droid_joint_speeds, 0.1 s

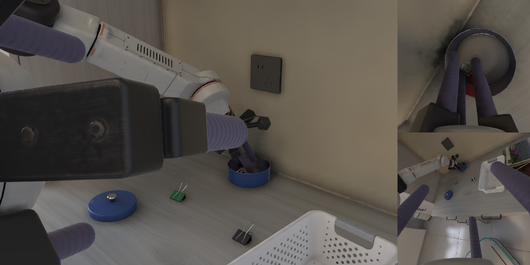R joints 127 50 68 139 51 20 45, 456 85 400, 35 86 -36, 93 -32 16, 116. L joints 111 72 32 66 88 36 -12, 624 783 30, 42 28 -86, 8 -96 -27, 24. Torso joints 701. Camera 501 -127 487, 0 93 -37, 100 -2 -4

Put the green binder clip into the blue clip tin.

[0.00, 0.00, 0.01, 0.01, 0.00, 0.01, 0.00, 0.00, 0.51, 0.24, -0.17, 0.33, -0.49, 0.28, 0.12, 0.79, 0.000]
